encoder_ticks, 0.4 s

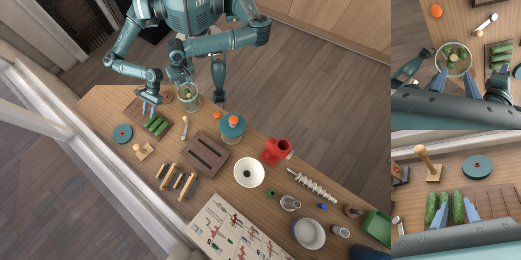R joints 60 39 -68 112 -155 102 85, 532 -215 83, 60 -34 -72, -47 -88 2, 38. L joints 105 15 -91 92 -74 89 107, 429 -16 193, 0 -7 -100, 50 -86 6, 39. Torso joints 408. Base. Camera 906 170 885, -33 -15 -93, -7 99 -14
2733,2490,1280,3324,286,3209,3017,38,3241,2214,1017,3090,1200,3056,3268,39,408,0,0,2048

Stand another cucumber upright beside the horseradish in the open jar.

2776,2457,1219,3286,304,3254,3115,38,3282,2240,1019,3090,1125,2996,3386,43,408,0,0,2048
